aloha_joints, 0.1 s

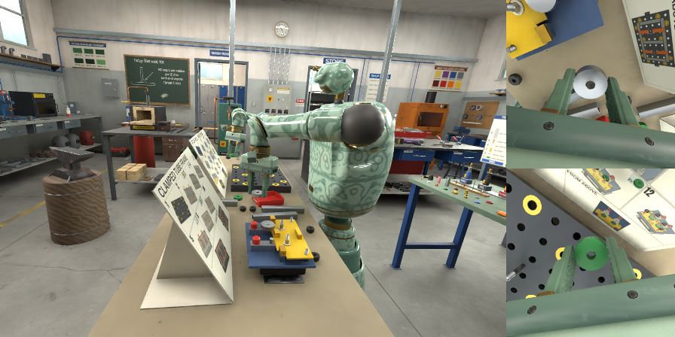R joints 90 56 -76 102 -126 103 144, 523 -277 986, 14 15 -98, 74 -67 1, 38. L joints 118 60 -111 116 127 -100 140, 438 287 987, 0 1 -100, 82 -57 -1, 39. Torso joints 302. Base. Camera 521 987 1264, -9 -96 -27, -100 8 5
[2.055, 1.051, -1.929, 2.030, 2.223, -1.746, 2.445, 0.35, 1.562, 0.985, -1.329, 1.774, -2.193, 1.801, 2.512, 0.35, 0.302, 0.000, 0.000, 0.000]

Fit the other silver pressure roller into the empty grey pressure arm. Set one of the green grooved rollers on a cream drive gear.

[2.056, 1.051, -1.929, 2.031, 2.224, -1.747, 2.447, 0.26, 1.563, 0.987, -1.328, 1.776, -2.192, 1.801, 2.512, 0.26, 0.302, -0.009, 0.051, 0.001]
